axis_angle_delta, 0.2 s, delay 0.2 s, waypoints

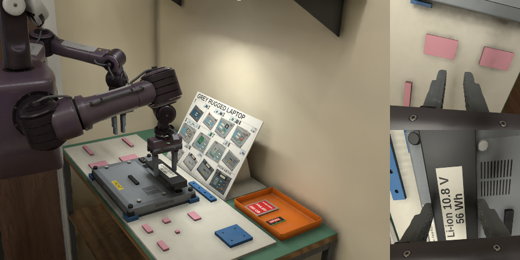R 485 9 880, 0 0 -100, -100 -8 0, 59. L 429 333 919, 0 0 -100, -98 -20 0, 23. Base. Camera -70 -1274 1564, 43 83 -36, 89 -46 1

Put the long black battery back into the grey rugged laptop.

right position: 0.3 6.6 -0.6; rotation: 0.93 0.05 -0.35 0.6; gripper: 4.9
left position: 0.0 -0.1 0.0
base: 0.0 0.1 0.0
